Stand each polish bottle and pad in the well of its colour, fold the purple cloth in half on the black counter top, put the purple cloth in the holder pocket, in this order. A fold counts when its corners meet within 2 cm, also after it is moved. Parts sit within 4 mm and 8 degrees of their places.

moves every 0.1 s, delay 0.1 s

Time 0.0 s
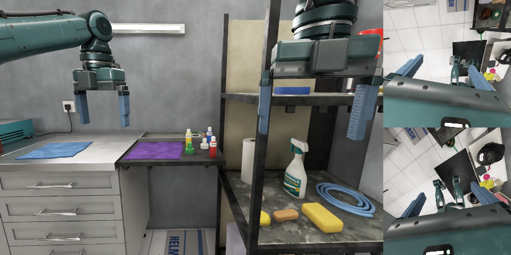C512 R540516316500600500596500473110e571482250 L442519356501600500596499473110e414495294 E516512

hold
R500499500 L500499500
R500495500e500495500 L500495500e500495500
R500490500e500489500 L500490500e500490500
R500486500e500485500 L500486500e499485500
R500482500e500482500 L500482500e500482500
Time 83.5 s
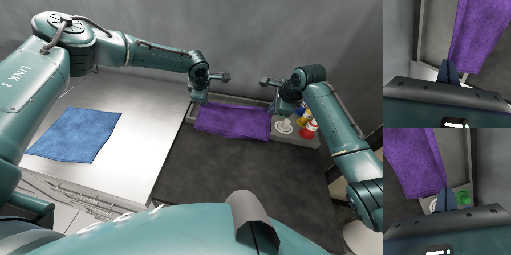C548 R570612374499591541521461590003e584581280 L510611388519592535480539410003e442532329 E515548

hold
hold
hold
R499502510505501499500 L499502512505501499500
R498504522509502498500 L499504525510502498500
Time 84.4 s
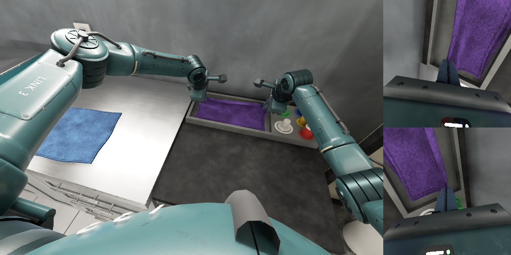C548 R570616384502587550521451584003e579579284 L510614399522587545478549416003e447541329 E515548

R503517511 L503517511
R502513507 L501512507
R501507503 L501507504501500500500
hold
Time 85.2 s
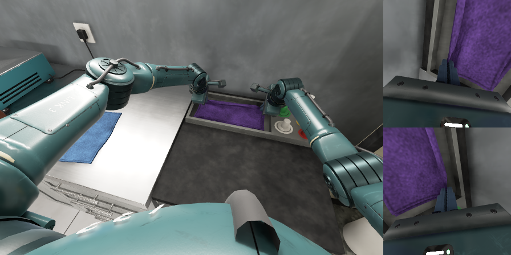C548 R572626392503585552522449583003e573575288 L512624407523585547478551417003e455551327 E515548

R501499501 L500499501
R501498503501500500517 L500499503500500500519
R500498504 L502498504
R500497504 L502497504
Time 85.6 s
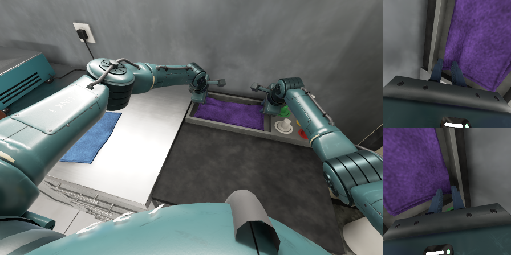C548 R572626393503585552522448583022e573574289 L512624408523585547479552417022e455551327 E515548

R501493503 L501494503
R500489501 L500489501
R499484496499500500500 L499483496e490481505
R498480489498500501518 L497480490498500500518
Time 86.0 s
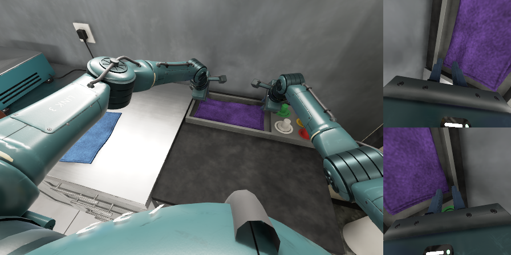C548 R572622393503585552522448583023e573572290 L512620409523585547478551417024e456550327 E515548

R494477479493499503500 L494477479493500501500
R492475470488499504500 L492475470488500502500
R490476468486499505500 L491476467485501503500
R491480469486499505500 L492479469485501503500
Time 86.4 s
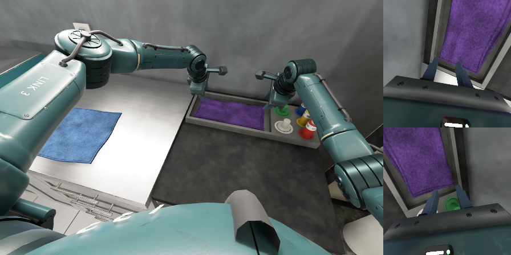C548 R569611383499591542523460589041e578574287 L510609399522591536477541411042e447539329 E515548

R493485476489499505500 L494485475488500502500
R495489483492500504500 L496490483491500501500
R497494491495500502500 L499494490
R498497497 L499498496498500501500
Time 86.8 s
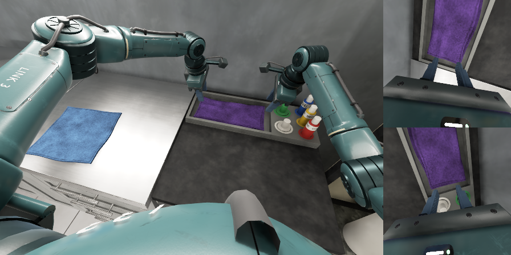C548 R567606374493596529524474593041e580573287 L508604390520596522476526407042e442534329 E515548

R499500499
L500500500499500500500
hold
hold
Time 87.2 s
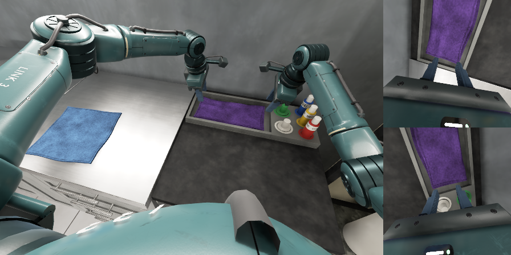C548 R566605373492596527524475594041e580573287 L507603389519596520476524406042e442533329 E515548

hold
hold
hold
R499499500
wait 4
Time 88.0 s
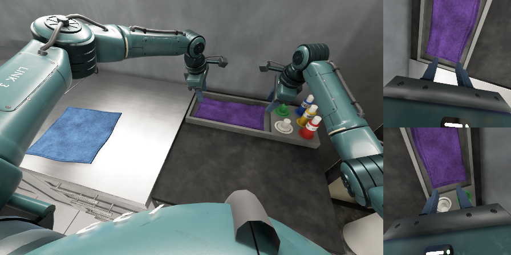C548 R566605373492596527524475594041e580573287 L507603389519596520476524406042e442533329 E515548

hold
hold
hold
hold
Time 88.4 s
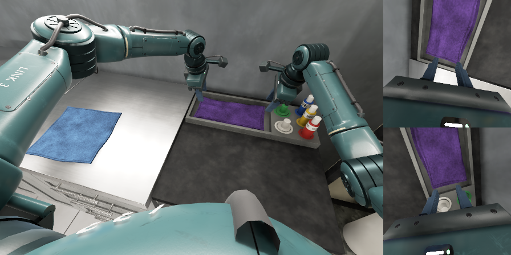C548 R566605373492596527524475594041e580573287 L507603389519596520476524406042e442533329 E515548

hold
hold
hold
hold
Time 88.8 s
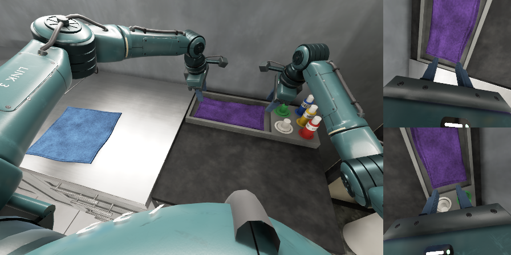C548 R566605373492596527524475594041e580573287 L507603389519596520476524406042e442533329 E515548

done
